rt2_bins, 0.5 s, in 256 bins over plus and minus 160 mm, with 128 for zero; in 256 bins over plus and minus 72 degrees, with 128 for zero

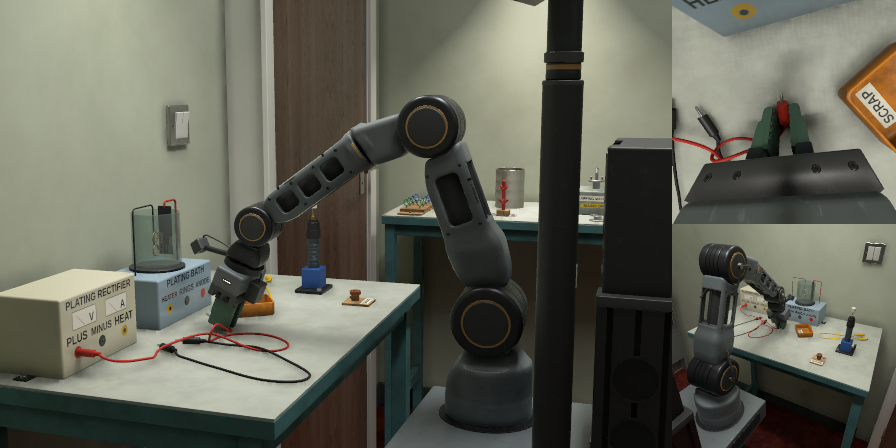R 524 31 19, 39 1 -92, 1 -100 -1, 16. Base. Camera -190 1320 416, 36 -92 -16, -93 -36 -1

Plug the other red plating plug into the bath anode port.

0 129 128 128 128 128 128 199 128 128 128
